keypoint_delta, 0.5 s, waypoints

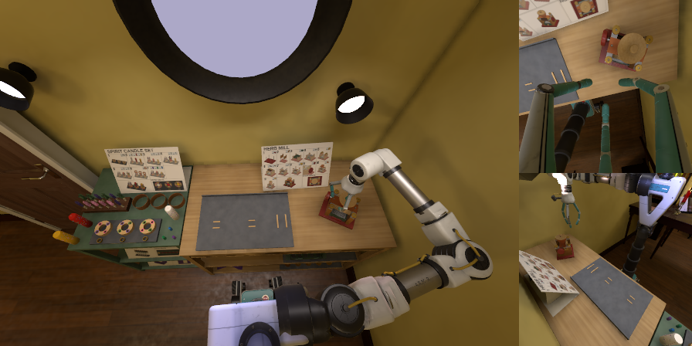R 367 881 416, 2 100 3, 75 1 -67, 60, tips 0 -36 200, 31 18 200, -32 19 200. Base. Camera 1188, 0 84 54, 100 1 0

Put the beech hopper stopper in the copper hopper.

done
